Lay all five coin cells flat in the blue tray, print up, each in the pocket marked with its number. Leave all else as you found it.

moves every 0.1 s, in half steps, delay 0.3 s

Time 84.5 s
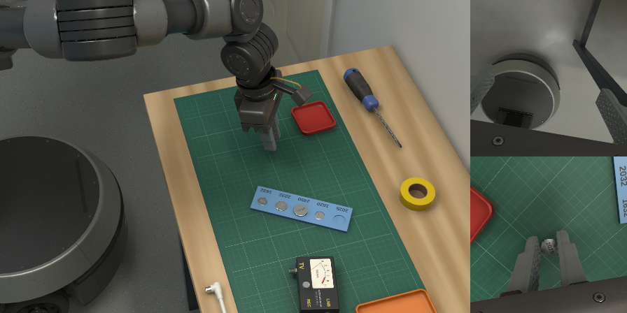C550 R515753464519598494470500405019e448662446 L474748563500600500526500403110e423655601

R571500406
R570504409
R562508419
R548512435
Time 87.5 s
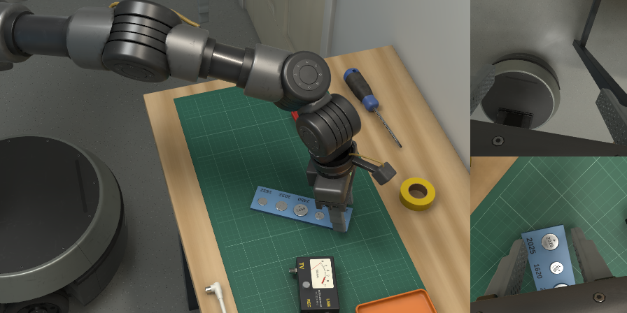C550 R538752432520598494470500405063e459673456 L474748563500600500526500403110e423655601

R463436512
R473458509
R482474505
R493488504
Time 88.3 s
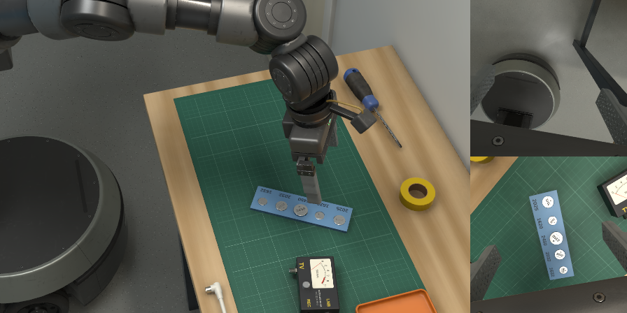C550 R528730436520598494470500405110e449656454 L474748563500600500526500403110e423655601

hold
hold
hold
hold
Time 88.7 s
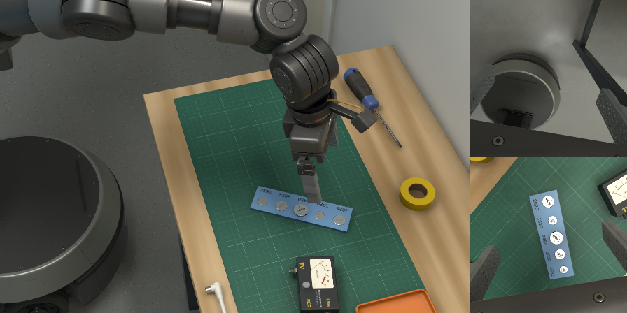C550 R528730436520598494470500405110e449656454 L474748563500600500526500403110e423655601

hold
hold
hold
hold
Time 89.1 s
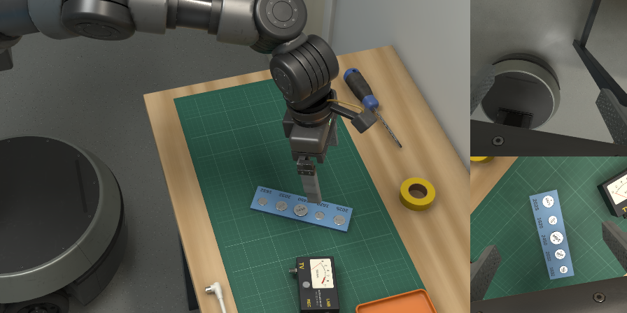C550 R528730436520598494470500405110e449656454 L474748563500600500526500403110e423655601

done
